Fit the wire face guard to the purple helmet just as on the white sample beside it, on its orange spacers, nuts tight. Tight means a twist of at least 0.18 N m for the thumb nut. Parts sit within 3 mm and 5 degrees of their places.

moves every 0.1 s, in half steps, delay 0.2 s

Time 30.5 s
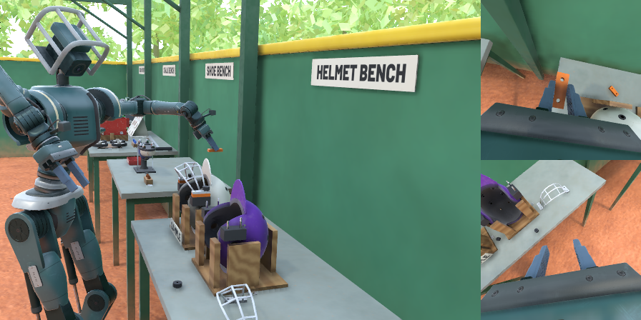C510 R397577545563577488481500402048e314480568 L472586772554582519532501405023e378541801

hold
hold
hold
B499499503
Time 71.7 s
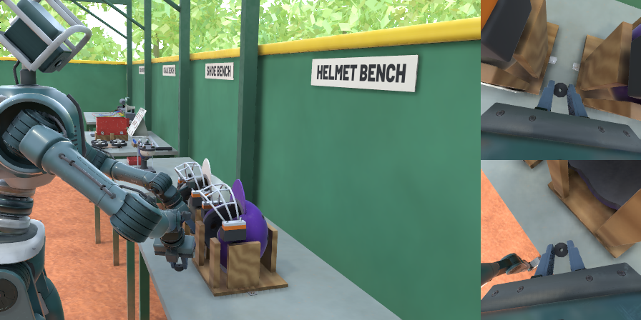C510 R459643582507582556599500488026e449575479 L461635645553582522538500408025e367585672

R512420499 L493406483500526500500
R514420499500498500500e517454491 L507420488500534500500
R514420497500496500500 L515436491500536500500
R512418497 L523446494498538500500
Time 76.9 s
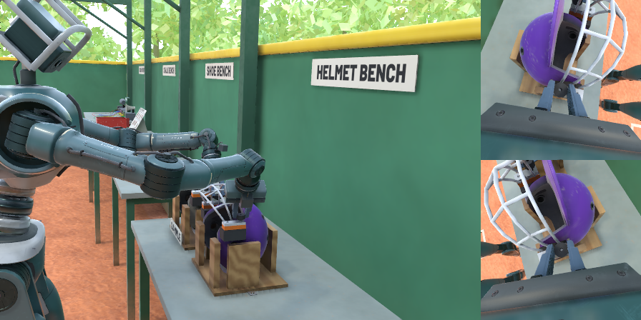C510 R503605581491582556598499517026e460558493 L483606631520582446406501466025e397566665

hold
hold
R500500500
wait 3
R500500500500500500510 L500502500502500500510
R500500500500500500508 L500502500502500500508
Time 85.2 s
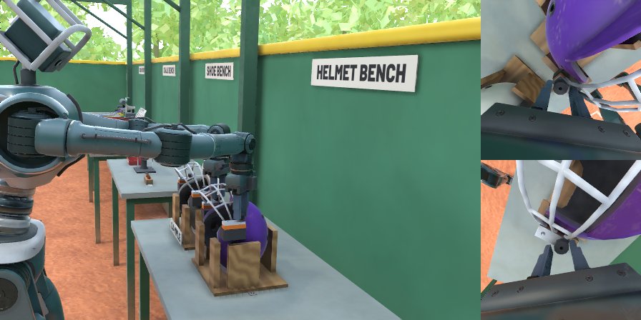C510 R503606580502600499546500589033e461545517 L482606633500600500442500419033e410555654

R500500500502582500500 L500502500500582500500
R500500500502606500500 L500502500500606500500
R500500502502612500492 L500502500500612500494
R500500502502614500500 L500502500500614500500
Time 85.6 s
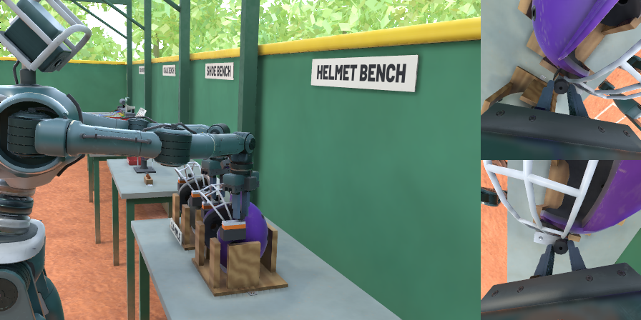C510 R503606580502600499579499561027e461545518 L482606633500600500413500451027e410554655

R500500500502614498500 L500500500502616500500
R500500500502590500500 L500500500502590502500
R500500500502546500500 L500500500500546502500
R500500500500514500500
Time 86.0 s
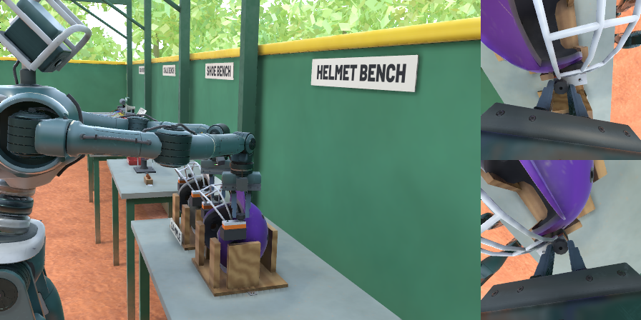C510 R503605580502600499599497486027e461546518 L482607633501600500404501529027e410552656

hold
hold
R500500500500486500510 L500500500500486500510
R500500500500466500506 L500500500500468500506
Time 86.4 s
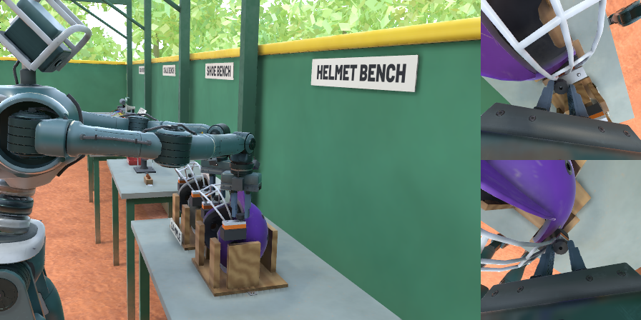C510 R503605580502600499596498474027e461546518 L482607633500600499408500540027e410552655

R500500500500434500500 L500500500500434500500
R500500500498404500500 L500500500500404500500
R500500500498390500500 L500500500500388500500
R500500500498386500500 L500500500500386500500
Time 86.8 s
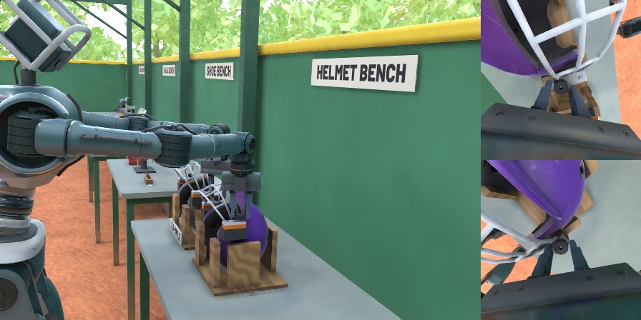C510 R503605580502600500600498508033e461546517 L482607633500600499400500507033e410553655

R500500500498386502500 L500500500500386500500
R500500500498394502500 L500500500500394500500e498514496
R500500500498432500500 L500500500500432500500
R500500500500472500500 L500502500500472500500
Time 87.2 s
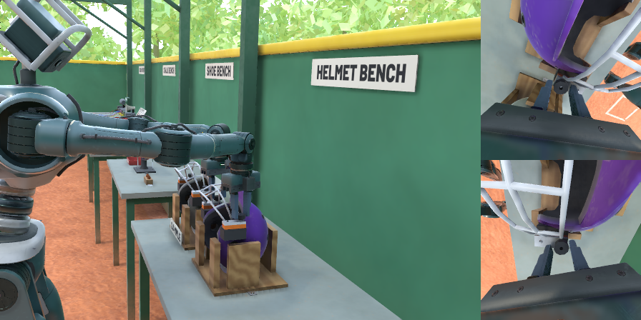C510 R503605580502600499563499578033e461545518 L482606633500600500427500432033e410554655

L500500500
hold
R500500500500504500489 L500500500500504500489
R500498500500514500500 L500500500500514500500
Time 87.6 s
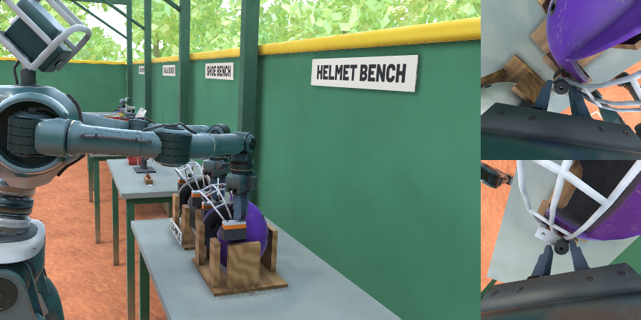C510 R503605580502600499545500589033e461545518 L482607633500600500443500418033e410555654

R500498502500532500500 L500500500500532500500
R500498502500564500500 L498500500500566500500
R500498500502596498500 L498500500500596500500
R498498500502612498493 L500500500500612500496
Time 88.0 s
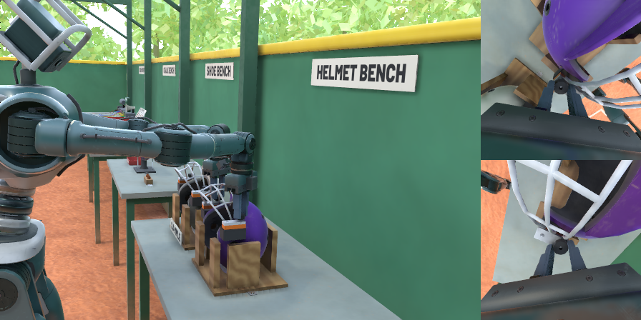C510 R503605580502600499559499581027e461545518 L482607633500600500430500428026e410555655

R498498500502614500504 L500500500500614500500
R500498502502614500500 L500500500500614500500
R500498500502608500500 L498500500500608500500
R500500500502568500500 L498500500502568502500
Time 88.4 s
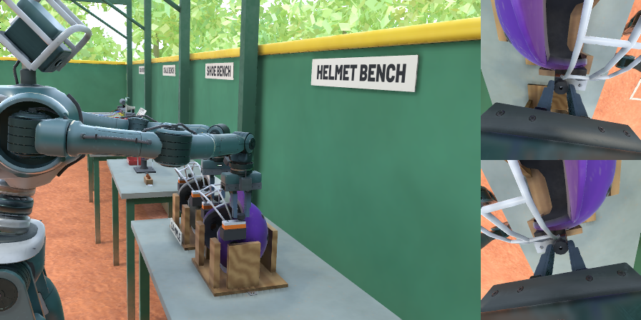C510 R503605580502600499599498515027e461546518 L482607633501600500400500500026e410553656

R500500500500526500500 L498498500502526502500
hold
R500500500500500500500
hold
